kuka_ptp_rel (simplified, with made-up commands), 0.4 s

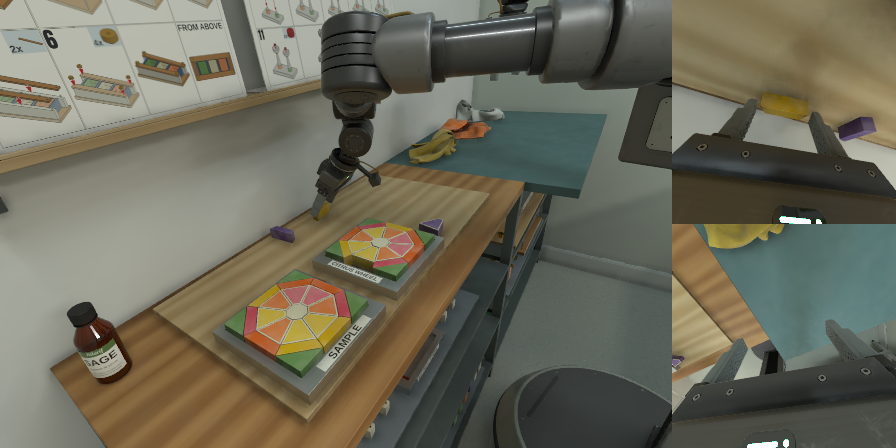R joints 127 27 -121 96 -74 31 154, 546 -252 274, 0 0 -100, 0 -100 0, 110. L joints 91 38 -113 87 -59 -27 161, 662 368 44, 47 21 -86, -41 91 0, 74. Torso joints 731. Base. Camera -9 827 420, 71 -52 -47, -63 -77 -10

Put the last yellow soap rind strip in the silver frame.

R: PTP_REL {A1 -0.03, A2 -0.06, A3 -0.03, A4 -0.10, A5 0.00, A6 0.03, A7 -0.05}
L: PTP_REL {A1 -0.14, A2 -0.10, A3 0.00, A4 -0.31, A5 0.16, A6 0.05, A7 -0.17}
L: GRIP(62.6)
